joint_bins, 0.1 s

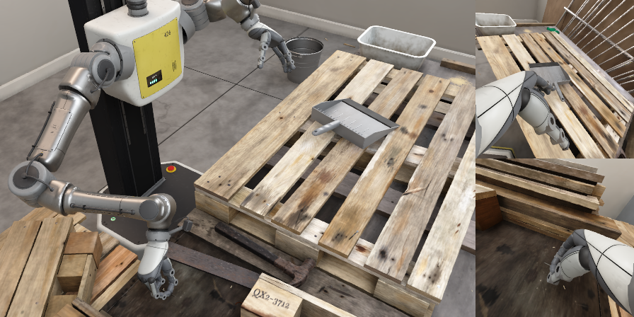R joints 15 66 -22 103 -156 88 -57, 563 -529 34, 39 1 -92, 2 -100 0, 0, tips 19 44 122, 20 56 123, 7 48 69, -11 45 61. L joints 91 67 -55 137 -106 101 -7, 493 141 393, 54 -53 -65, -42 -84 34, 104, tips 9 10 133, 25 -112 135, 7 -113 135, -11 -113 131. Torso joints 558. Camera 1107 -1015 1095, -42 64 -64, 84 55 0

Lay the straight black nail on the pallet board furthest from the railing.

129 131 129 135 131 131 127 1 128 128 128 128 128 128 128 128 128 128 128 128 128 128 128 128 128 128 128 255 128 128 128 128 128 128 128 128 128 128 128 128 128
